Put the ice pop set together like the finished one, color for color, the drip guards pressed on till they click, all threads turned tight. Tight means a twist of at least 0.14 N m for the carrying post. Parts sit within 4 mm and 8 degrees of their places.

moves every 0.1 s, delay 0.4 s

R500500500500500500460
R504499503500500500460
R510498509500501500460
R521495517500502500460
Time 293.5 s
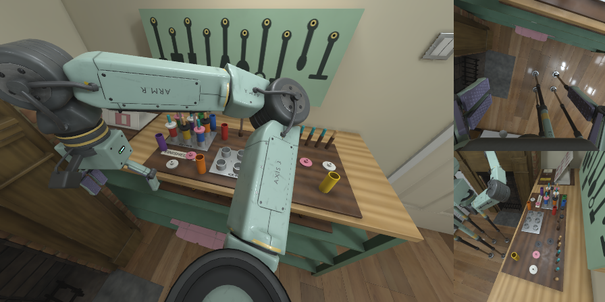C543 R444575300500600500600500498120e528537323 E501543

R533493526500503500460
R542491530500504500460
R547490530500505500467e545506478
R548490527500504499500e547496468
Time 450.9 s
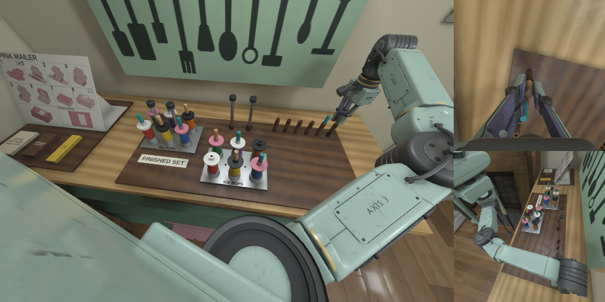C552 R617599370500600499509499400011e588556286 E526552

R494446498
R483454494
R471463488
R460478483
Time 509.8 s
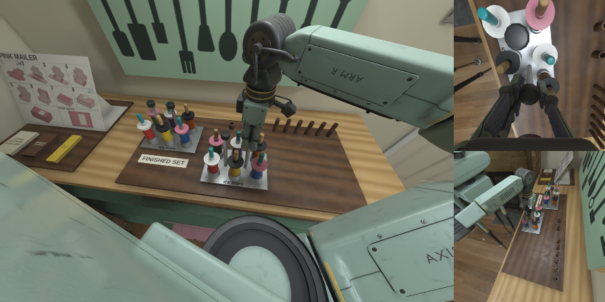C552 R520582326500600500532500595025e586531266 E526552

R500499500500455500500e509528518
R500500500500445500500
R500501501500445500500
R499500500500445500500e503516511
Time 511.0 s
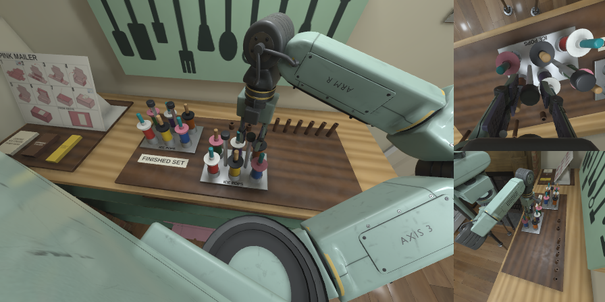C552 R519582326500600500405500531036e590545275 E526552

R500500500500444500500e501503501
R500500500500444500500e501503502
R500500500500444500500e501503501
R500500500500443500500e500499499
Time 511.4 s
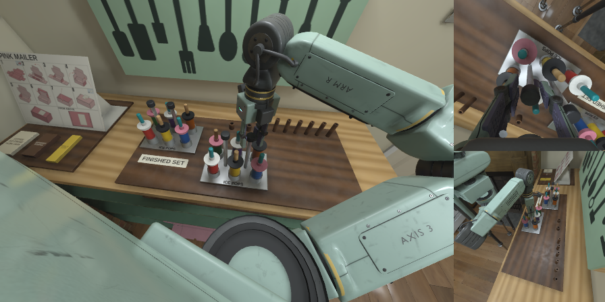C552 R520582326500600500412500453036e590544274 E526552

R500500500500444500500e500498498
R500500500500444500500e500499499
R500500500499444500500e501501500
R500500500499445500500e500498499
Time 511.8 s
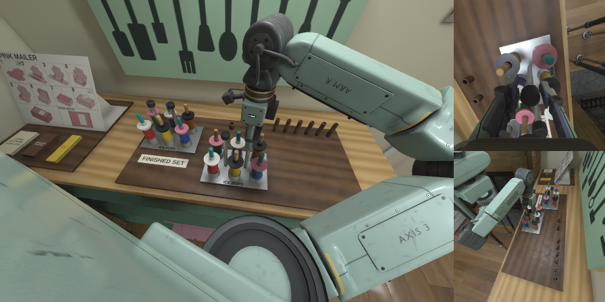C552 R520582326500600500473500404036e590545275 E526552

R500500500500445500500e500497498
R500500500500445500500e501500499
R500500500500443500500e500500500
R500500500500443500500e500499499
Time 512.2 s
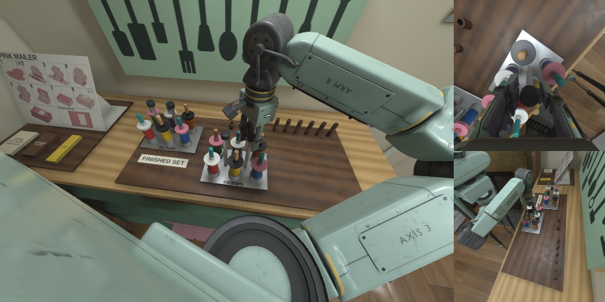C552 R520582326500600500552500415036e590545275 E526552

R500500500500443500500e501504502
R500500500500444500500e500505504
R500500500500448500464e501512508
R500500500500468500500
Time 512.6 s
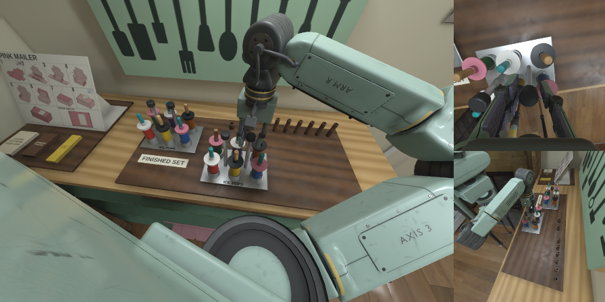C552 R519582326500600500598500478036e590545275 E526552

R500500500500496500500
R500500500500525500500
R501500501500546500500e496472482
R501500501500556500500
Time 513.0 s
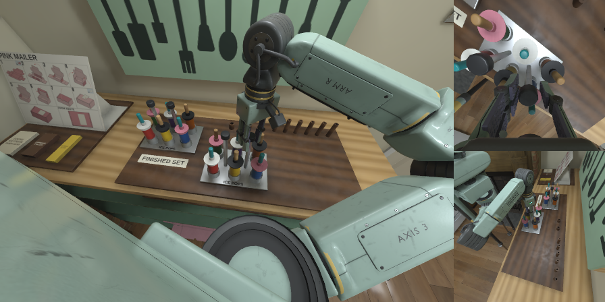C552 R520582326500600500584500554035e590547276 E526552

R501500501500559499500e494474483
R501500501500560499500e496485490
R501500501500558499500e498493496
R501500501500558499500e499497499
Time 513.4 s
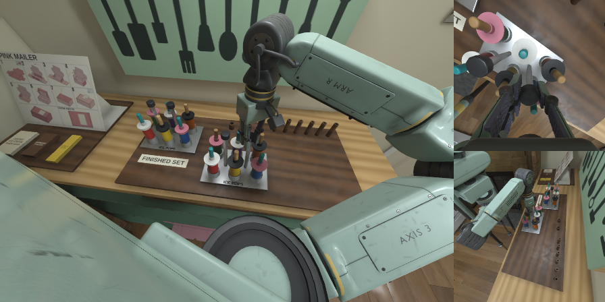C552 R519582326500600500594500533025e590543274 E526552

R501500501500559499500e500499500
R501500501500558499500e499497499
R501500501500558499500e500500501
R502500501500559500500e500501501
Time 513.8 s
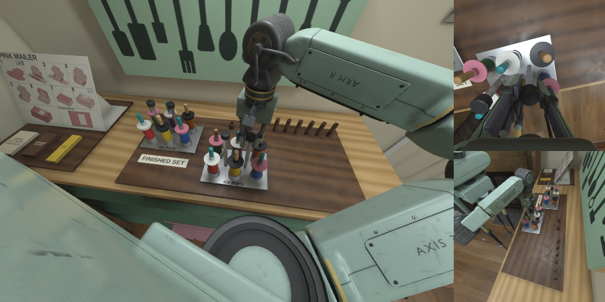C552 R519582326500600500588500453025e588536269 E526552

R502500501500558500500e501502501
R502500501500558500500e500501501
R502500501500558500500e499499500
R501500500500559500500e498497499
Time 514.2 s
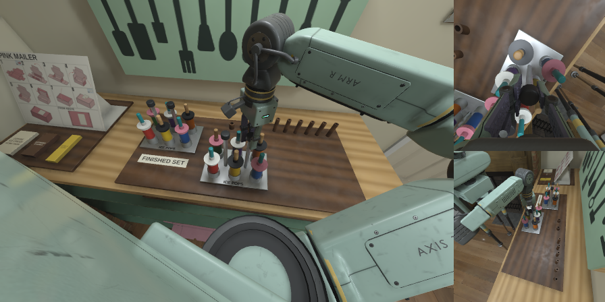C552 R519582326500600500525500403025e588536269 E526552

R502500500500559500500e499499499
R502500500500558500500e500501500
R501500500500558500500e499499500
R501500500500559500500e499497499
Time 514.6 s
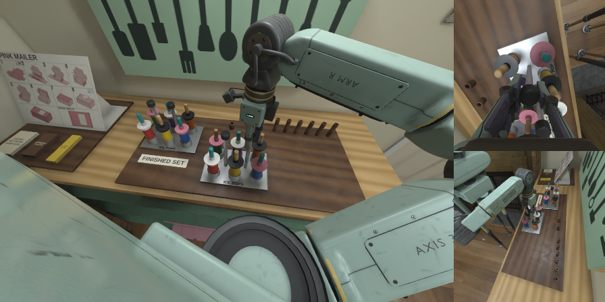C552 R519582326500600500446500416025e588536269 E526552

R501500500500558500500e499499500
R501500500500558500500e500500500
R501499500500557500500e501504502
R501499500500558500500e500502501
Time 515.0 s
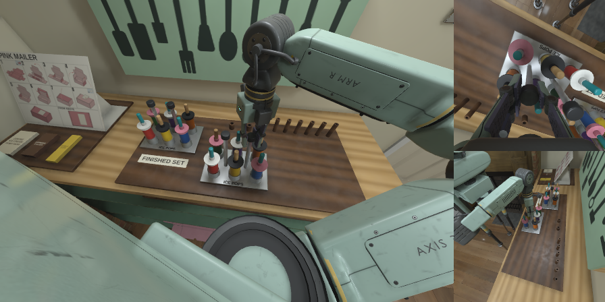C552 R519582326500600500402500483025e588536269 E526552

R501499500500557500500e499499500
R501499500500557500500e500499500
R501499500500557500500e497491495
R501499500500557500500e496490494
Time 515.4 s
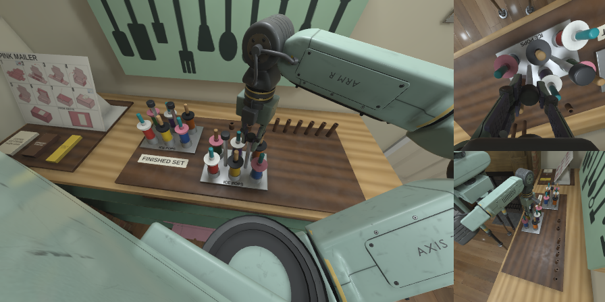C552 R519582326500600500421500561025e588536269 E526552

R501499500500553500500e494487492
R501499500500535500500
R500499500500514500500
hold
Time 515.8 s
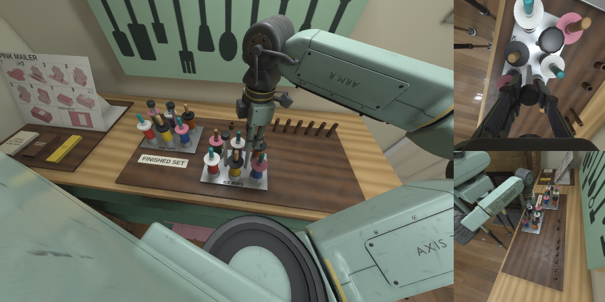C552 R519582326500600500491500600025e588535268 E526552

hold
R501499501500497500511
R501499501500491500500
R500499500500473500500
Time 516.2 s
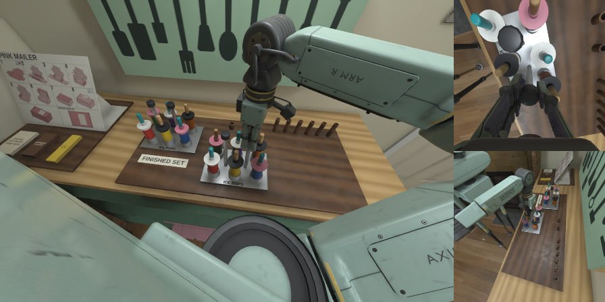C552 R519582326500600500541500591025e586531265 E526552

R500500500500454500500e509529519
R500501500500444500500
R500501500500444500500
R499500499500442500500e503517512
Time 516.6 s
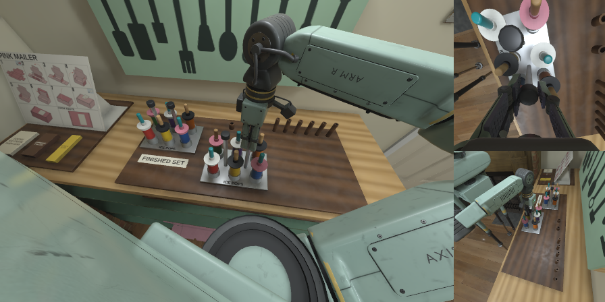C552 R520582326500600500536500593031e587532266 E526552

R500500500500443500500e500503503
R500500500500442499500e499496499
R500500500500443500500e499499501
R500500500500443500500e500501501
